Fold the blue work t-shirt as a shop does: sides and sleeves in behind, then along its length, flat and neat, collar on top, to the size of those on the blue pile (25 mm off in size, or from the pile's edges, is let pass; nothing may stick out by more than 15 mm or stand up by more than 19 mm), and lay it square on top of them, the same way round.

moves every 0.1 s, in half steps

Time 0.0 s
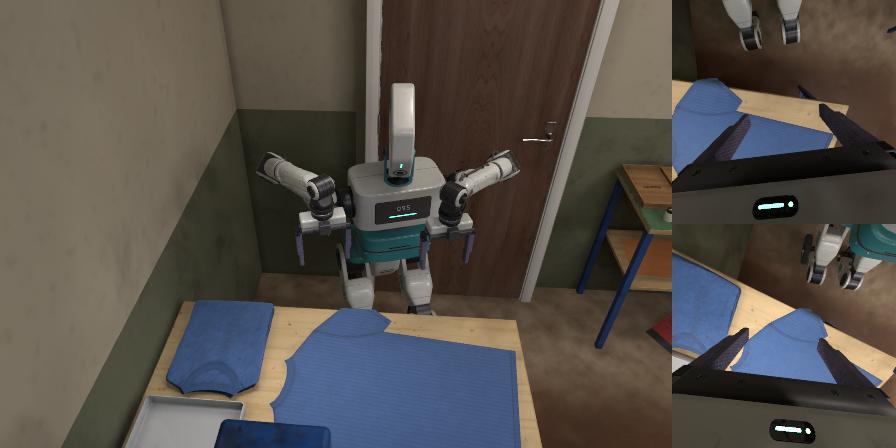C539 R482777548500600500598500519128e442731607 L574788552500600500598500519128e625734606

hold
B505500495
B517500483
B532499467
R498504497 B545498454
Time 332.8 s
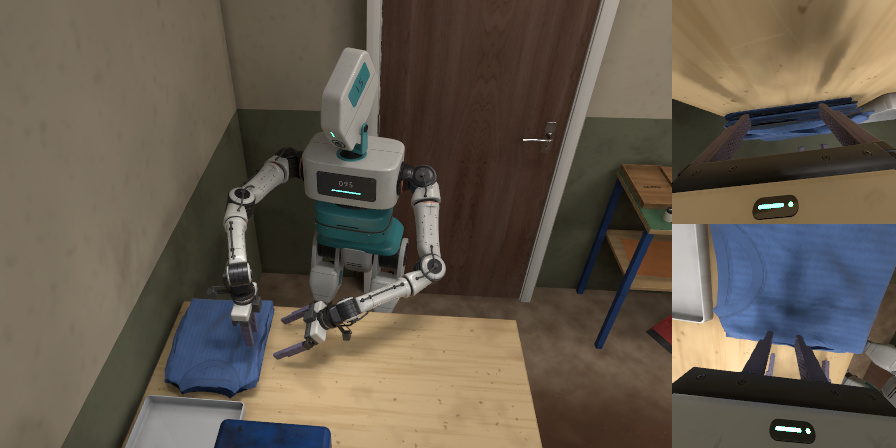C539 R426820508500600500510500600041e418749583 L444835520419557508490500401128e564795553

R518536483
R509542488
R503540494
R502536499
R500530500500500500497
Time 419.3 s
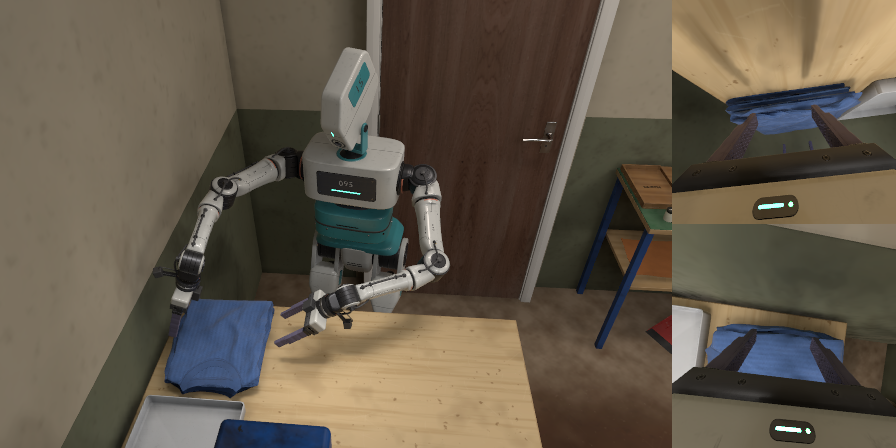C539 R368813521466594504510500599100e402745593 L446822520422562508491500400090e565786548

L489432502499500491480
L485440502499500491500
L484452500499502494500
L491474501
L496490500502500499500
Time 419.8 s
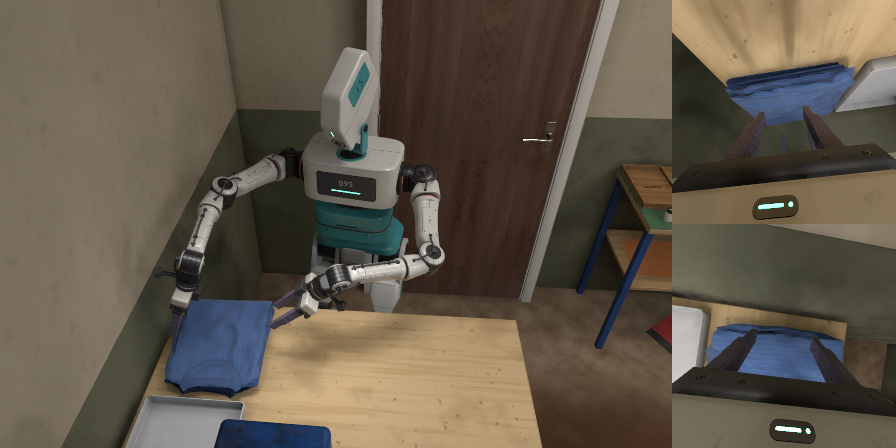C539 R368813521466594504510500599100e402745593 L442808520426567507490500401070e560776545

hold
L500500500
hold
hold
L502502499
hold
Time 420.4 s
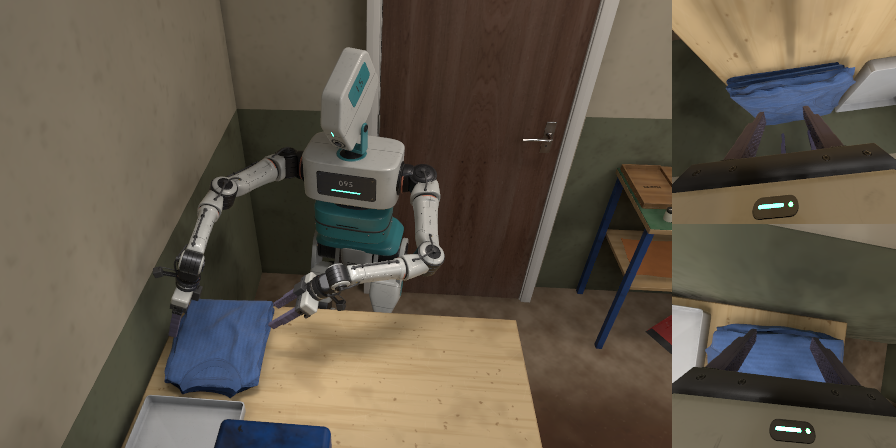C539 R368813521466594504510500599100e402745593 L442808520426567508490501400070e560776545

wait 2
R502500499 B501500499
R504500500500498500500 L498500501 B502500498
R506502499 L495500503 B503500495
R509500499 L491500505500502500500 B504500492
R513500502500498500500 L490500506 B506500489
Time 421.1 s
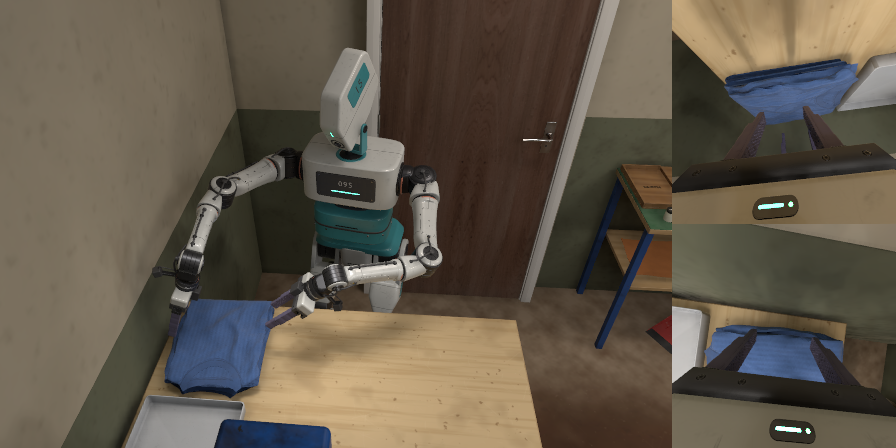C539 R368813522466594504511500599100e400744594 L439808520426567509488501401070e557776543

R516500500500496500500 L490500506500502500500 B507500487
R521500497500496500500 L491502505 B508500485
R526500494500496500500 L491500505500502500500 B509500484
R533500492500494500500 L491500505 B510500482
R536500490500494500500 L493500504500502500500 B511500480
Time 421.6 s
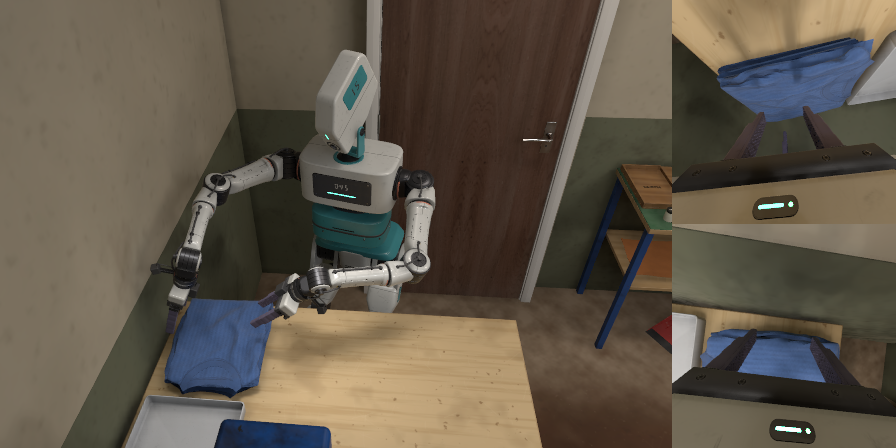C539 R366813525466594504512500599100e395743596 L428808522427567515481501402070e547776537

R538500489499494498500 L493500504 B512499478
R540500486499492498500 L493500504500502500500 B512499478
R541500483500492500500e514490489 L495500503 B512500478
R547500482500492500500 Le501492497 B513500477
R549500481500490500500 B513500477
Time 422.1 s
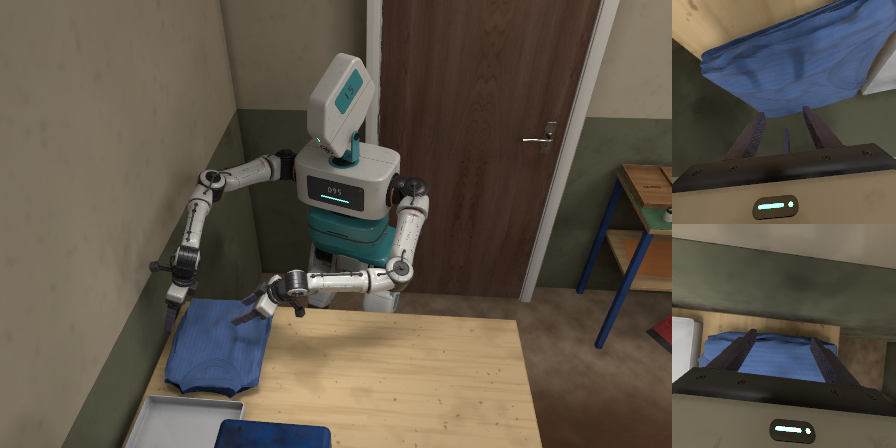C539 R365813527466594504514500599100e392741598 L414808524429567522471501404070e534775528

R543502479502490499500 L498500501 B512500478
R543500479502492499500 B512500478
R546498480500492500500 L502500499 B511500479
R542500480500492500500 L502500496 B511500481
R539500479500492500500 L504500495 B510499483
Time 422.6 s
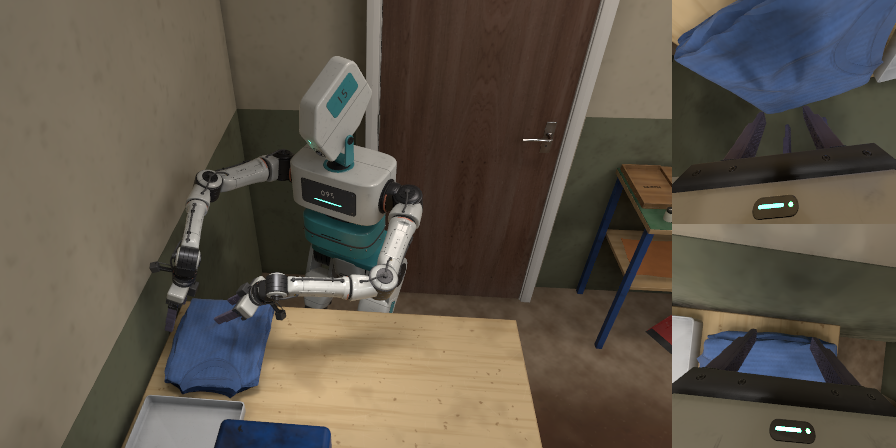C539 R365813526466594505513500599100e390741598 L402808526431567528463501407070e522775520

R536500479500492500500 L504500495 B509499484
R533502481500494500500 L504500495500498500500 B507500486
R531500482500494500500 L507498496 B506500488
R527498482500494500500e514494489 L509500492498498501500 B505500491
R520500483499496498500 L508500490 B503500494
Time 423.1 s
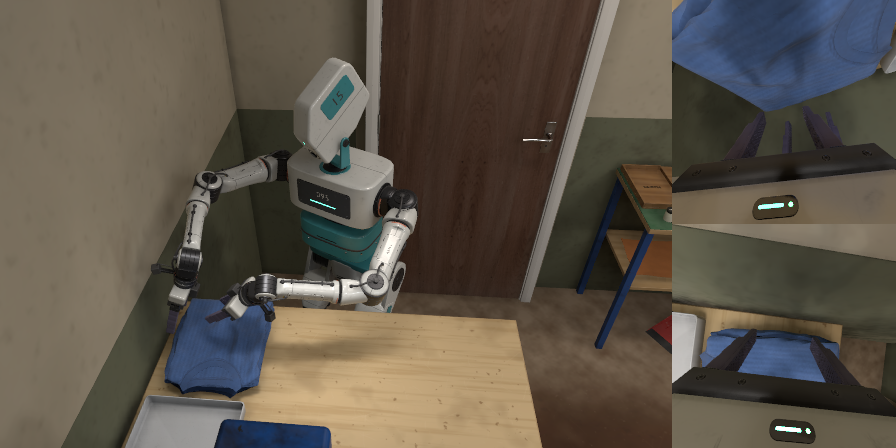C539 R366813524466594504512500599100e390741596 L397808526432567530460500408070e516775515

R515500486499496498500 L509500492500498500500 B502500496
R513500490 L509500492500496500500
R508500490500498500500 L508500493
R507500491 L506500494
hold
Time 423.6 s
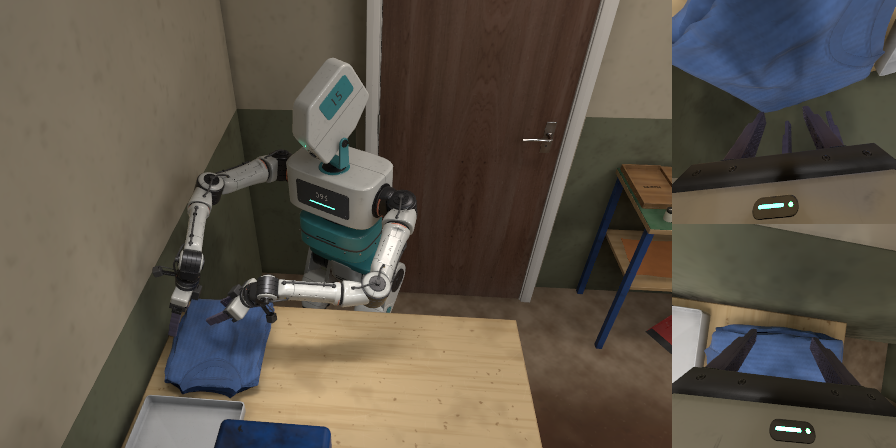C539 R368813522466594503510500599100e392741594 L398808524431567529461500408070e518775513

hold
R491506501500500500492 L498504497501496502500
R485512502499500498482 L499508494501492502500
R482516501 L497510490501488502500
R480516502501500497478 L494512490500486504500
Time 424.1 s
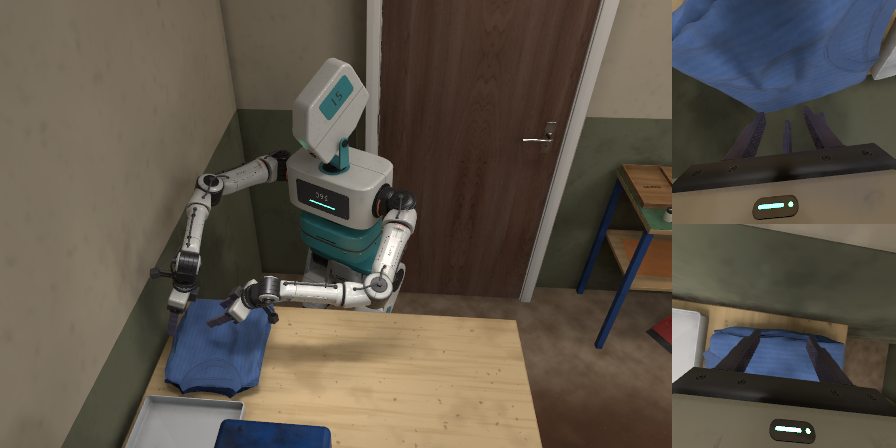C539 R366815522467594503510500599082e391743594 L397809523429566525466500406070e519776513

R482520501501498497500 L492516491500486504500
R485522502498498497496 L489516490500484504500
R487524501498500497500 L489514493500484504500
R489524502501500497500 L487516494503482505500
R497528499501500497500 L486518492503482505500
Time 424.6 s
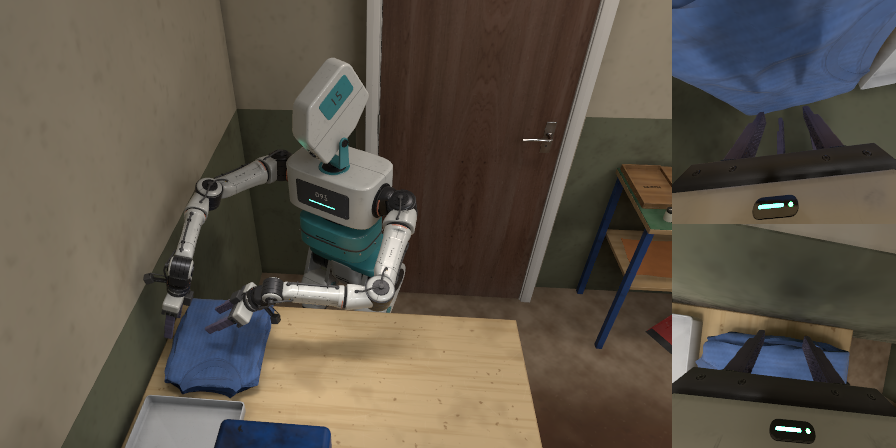C539 R362821522470595503510500600071e390747594 L395814521423562515481500402070e521779514

R500528500 L484520493500484504500
R500528500 L484520496499488503500
R500528500 L485520497501492502500
R502526499 L482518497
R504524500 L482518501
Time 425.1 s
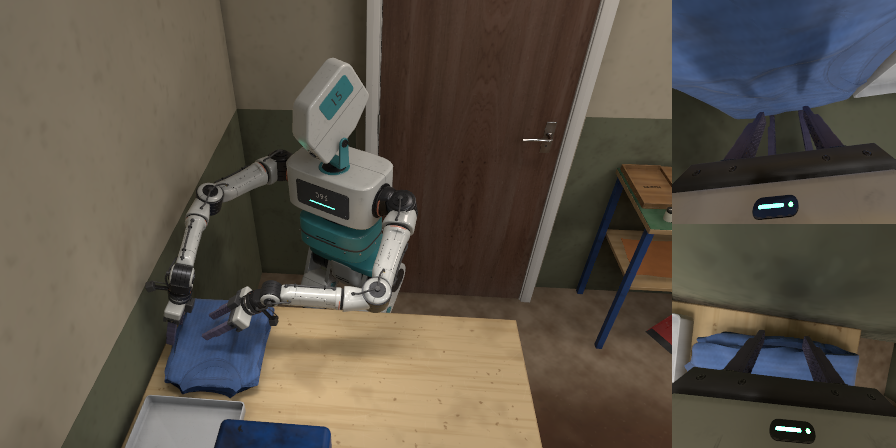C539 R362829522471596503510500600071e390751594 L390819519421560507491500400070e519783516

R504522500 L483516503
R503518501 L487514501
R502510499 L491508501
hold
hold
